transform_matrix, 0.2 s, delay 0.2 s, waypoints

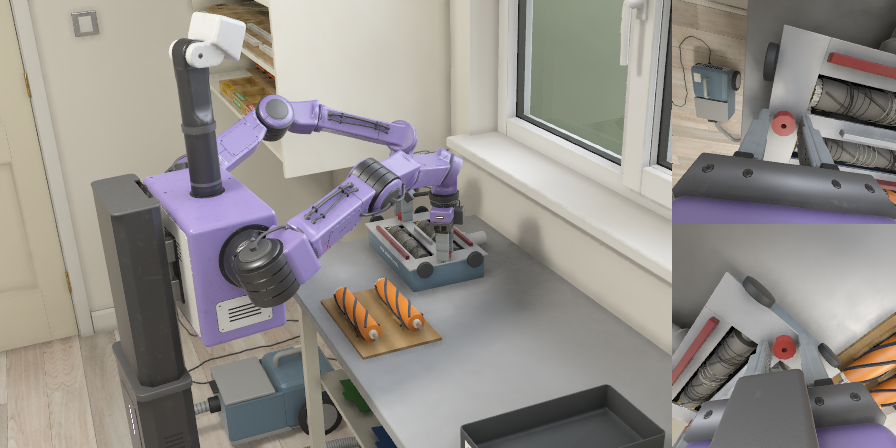R 610 28 78, 0 -1 -100, -69 -72 0, 38. L 644 281 79, 0 0 -100, -10 -100 0, 38. Base. Camera -382 -1545 964, 38 84 -40, 90 -44 -6
right matrix: 0.723 -0.690 -0.001 0.610 -0.690 -0.723 -0.006 0.028 0.004 0.005 -1.000 0.078; gripper: 0.038
left matrix: 0.995 -0.097 -0.001 0.644 -0.097 -0.995 0.001 0.281 -0.001 0.000 -1.000 0.079; gripper: 0.038
base: 0.000 0.000 0.000

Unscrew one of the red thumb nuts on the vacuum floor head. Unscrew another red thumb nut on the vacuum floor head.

right matrix: 0.315 -0.949 -0.004 0.610 -0.949 -0.315 -0.005 0.027 0.004 0.005 -1.000 0.078; gripper: 0.024
left matrix: 0.834 -0.552 -0.001 0.644 -0.552 -0.834 0.000 0.281 -0.001 0.001 -1.000 0.078; gripper: 0.024
